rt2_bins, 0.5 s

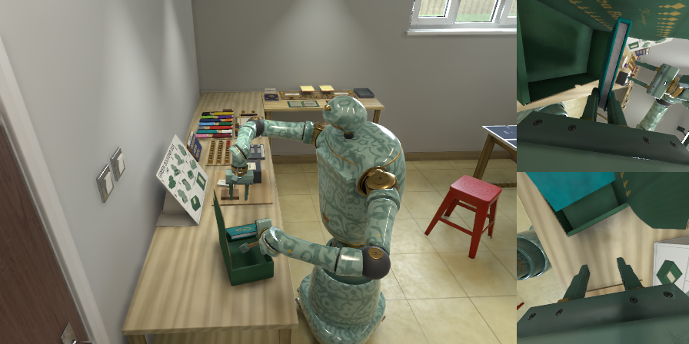R 526 -92 170, 6 2 -100, 97 -21 6, 50. L 509 149 172, -1 -86 -51, 0 -51 86, 16. Base. Camera 780 1081 990, -24 -83 -50, -96 28 0

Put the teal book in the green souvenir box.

0 145 186 108 119 141 168 138 128 128 128 128 128 128 255 128 128 128
